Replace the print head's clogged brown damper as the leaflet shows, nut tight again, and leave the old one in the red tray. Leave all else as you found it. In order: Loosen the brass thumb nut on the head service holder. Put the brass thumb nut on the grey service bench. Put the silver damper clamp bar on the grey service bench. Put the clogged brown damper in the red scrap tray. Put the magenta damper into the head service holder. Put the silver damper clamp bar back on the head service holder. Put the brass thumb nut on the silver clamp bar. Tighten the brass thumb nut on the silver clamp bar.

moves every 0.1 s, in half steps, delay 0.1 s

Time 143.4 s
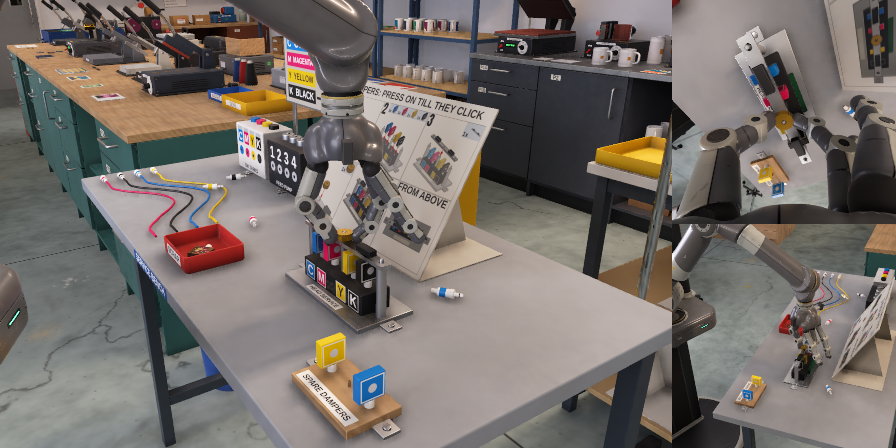C522 R502586456500600500600500501018t500478675i530595677m500520677r470606672e423475414

R500498500499530502500
hold
R501498498
R502498496500504500500
hold
Rt500520492m500469486r500501499
Rt500501500m500499500r500501500
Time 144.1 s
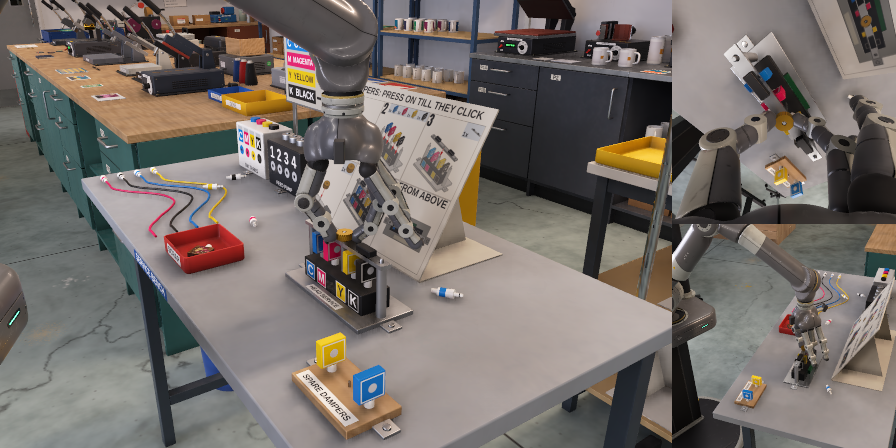C522 R502586457500600500599500489019t500478675i530594677m500520677r470606672e423475415

Rt500499500m500501500
Rt500498500m500502500r500502499
Rt500497499m500503499
Rt500497499r500499501
Rm500503500r500499501
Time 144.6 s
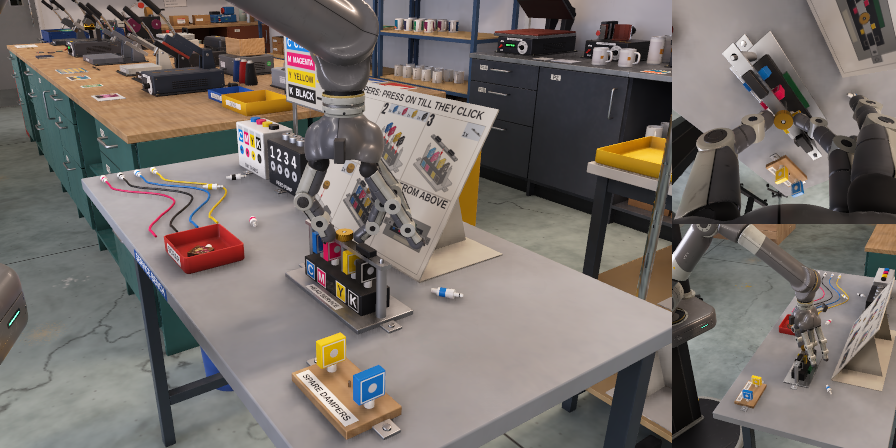C522 R502586456500600500599500488027t500473675i530594677m500524677r470606671e423475415

Rm500502500
Rt500499500i500510495r500506496
Rt500499501i500517491m500502501
Rt500498501i500517491r500514490
Ri500516489r500509493
